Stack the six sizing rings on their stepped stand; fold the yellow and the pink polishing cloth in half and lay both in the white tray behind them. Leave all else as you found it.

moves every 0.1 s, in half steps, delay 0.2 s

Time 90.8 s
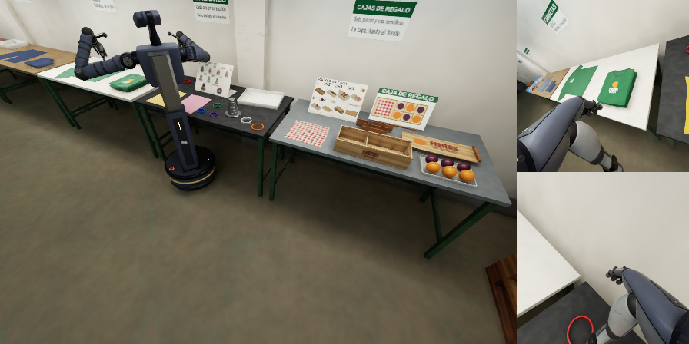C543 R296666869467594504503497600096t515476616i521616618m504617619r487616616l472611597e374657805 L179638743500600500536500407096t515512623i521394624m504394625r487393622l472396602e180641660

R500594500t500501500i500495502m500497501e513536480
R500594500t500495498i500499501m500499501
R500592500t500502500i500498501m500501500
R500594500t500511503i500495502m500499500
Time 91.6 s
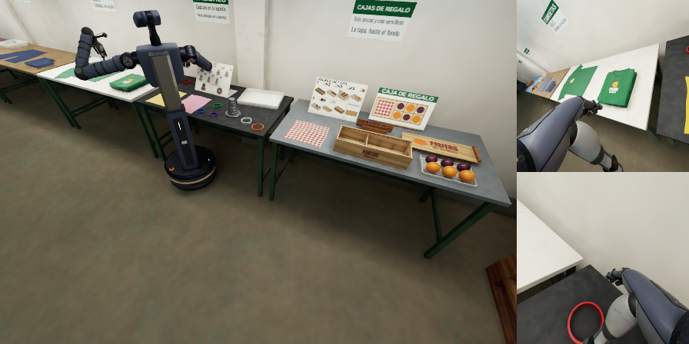C543 R296706870467594505504497600096t515485620i521609622m504613621r487613618l472611597e377673796 L179638743500600500536500407096t515512623i521394624m504394625r487393622l472396602e179641660

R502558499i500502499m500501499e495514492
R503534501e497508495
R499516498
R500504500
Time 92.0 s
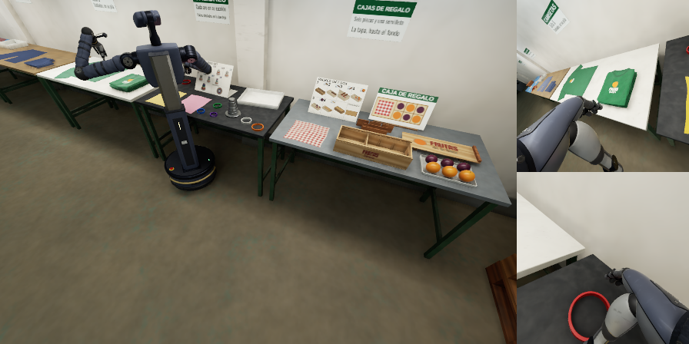C543 R296722870467594505504497600096t515481619i521612621m504613622r487613618l472611597e376678793 L179638743500600500536500407096t515512623i521394624m504394625r487393622l472396602e179641660

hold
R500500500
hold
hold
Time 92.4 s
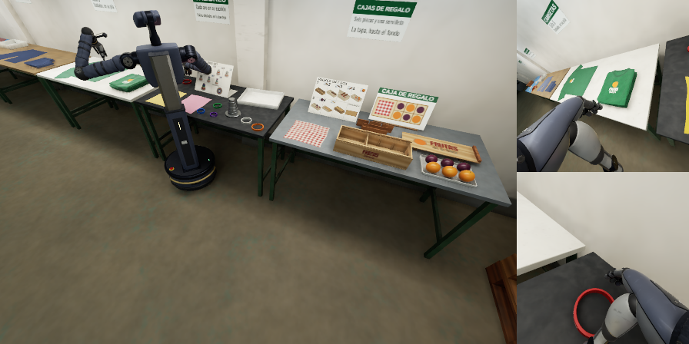C543 R296725870466594505504496600096t515481619i521613620m504613621r487613618l472611597e376679793 L179638743500600500536500407096t515512623i521394624m504394625r487393622l472396602e179641660

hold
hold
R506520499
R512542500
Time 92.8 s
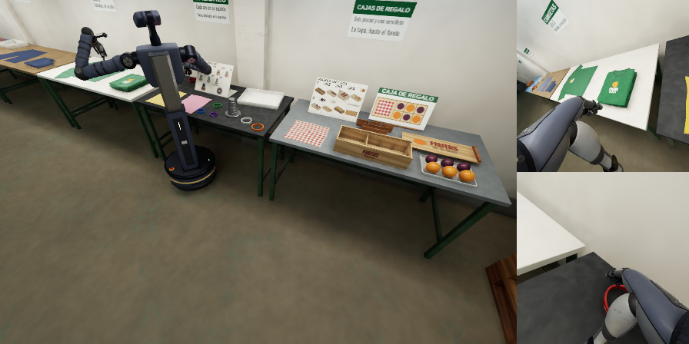C543 R296725869466594505504496600096t515481619i521613620m504613621r487613618l472611597e376679793 L179638743500600500536500407096t515512623i521394624m504394625r487393622l472396602e179641660

R512554500
R506552499
R502544499502500499500
R502532499
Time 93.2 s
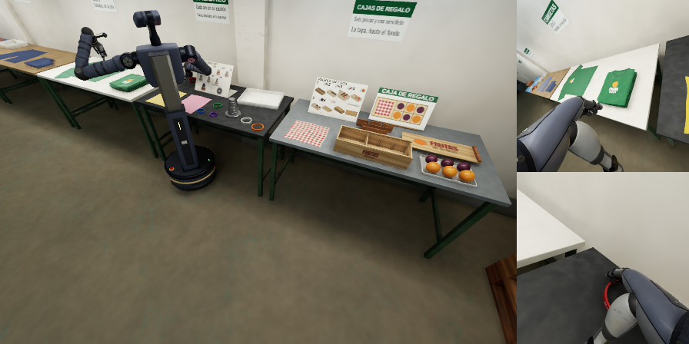C543 R298732870466594505504496600096t515481619i521613620m504613621r487613618l472611597e375681791 L179638743500600500536500407096t515512623i521394624m504394625r487393622l472396602e179641660

R503530498496500498500
Rm497498502
Rm497497503l500499501
Rm496497503
